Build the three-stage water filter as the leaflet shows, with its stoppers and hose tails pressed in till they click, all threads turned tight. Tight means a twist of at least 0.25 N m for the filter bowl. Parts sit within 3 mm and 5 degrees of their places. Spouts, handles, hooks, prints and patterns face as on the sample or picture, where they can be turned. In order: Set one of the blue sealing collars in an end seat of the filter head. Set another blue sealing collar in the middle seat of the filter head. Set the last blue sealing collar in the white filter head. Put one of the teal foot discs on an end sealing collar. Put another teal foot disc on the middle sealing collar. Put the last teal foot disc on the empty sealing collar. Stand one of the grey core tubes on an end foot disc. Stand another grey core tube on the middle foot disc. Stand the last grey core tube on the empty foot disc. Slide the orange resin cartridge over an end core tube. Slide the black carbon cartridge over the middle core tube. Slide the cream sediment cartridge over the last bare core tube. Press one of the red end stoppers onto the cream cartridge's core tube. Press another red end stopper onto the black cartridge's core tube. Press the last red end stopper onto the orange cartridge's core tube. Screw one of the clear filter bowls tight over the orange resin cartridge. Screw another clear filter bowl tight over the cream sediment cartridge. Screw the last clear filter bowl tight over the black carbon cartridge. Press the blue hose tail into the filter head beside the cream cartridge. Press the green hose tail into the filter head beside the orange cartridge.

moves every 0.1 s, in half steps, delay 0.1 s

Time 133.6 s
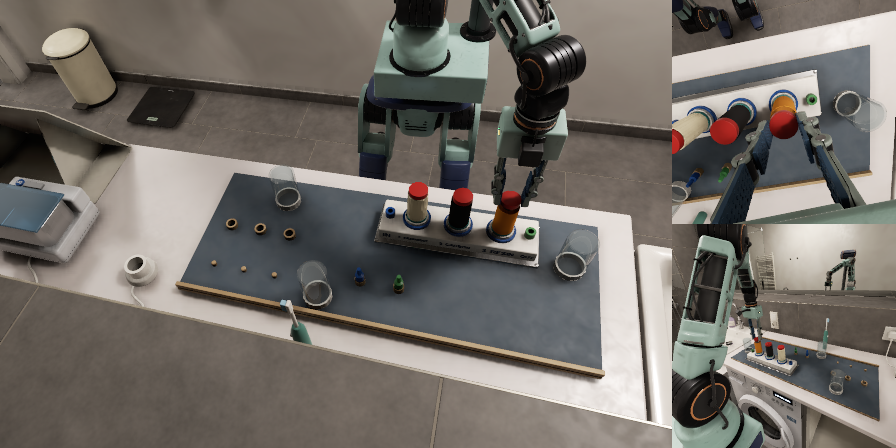C553 R562683398500600500598500483036e525578470

R500512500
R500512500
R500508500
hold
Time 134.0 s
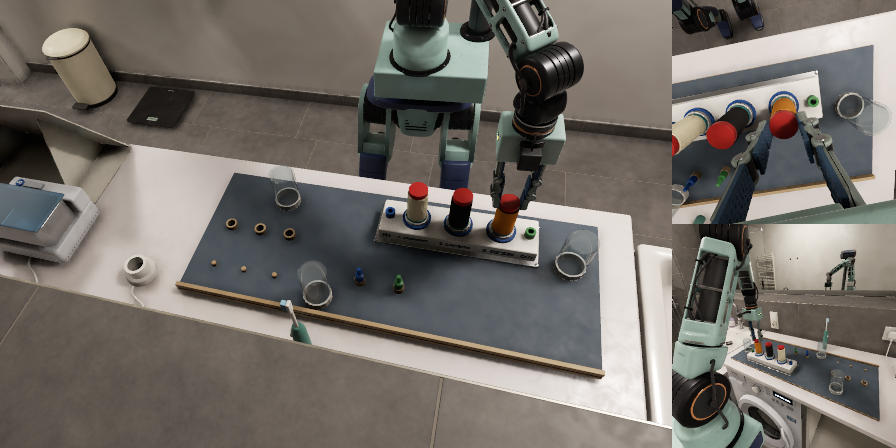C553 R562685398500600500599500483036e525578469

hold
R499510498
R499518498
R499524498
R498532497
R498538497
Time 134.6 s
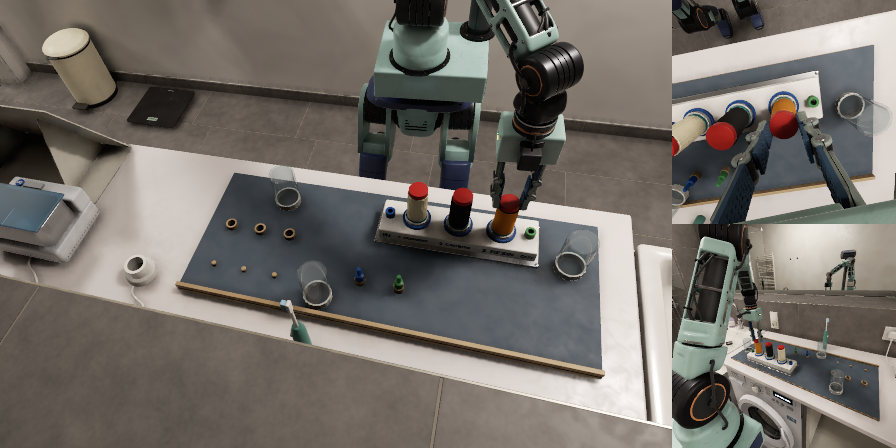C553 R562686398500600500599500483036e526578468

R498542497
hold
R498542497
hold
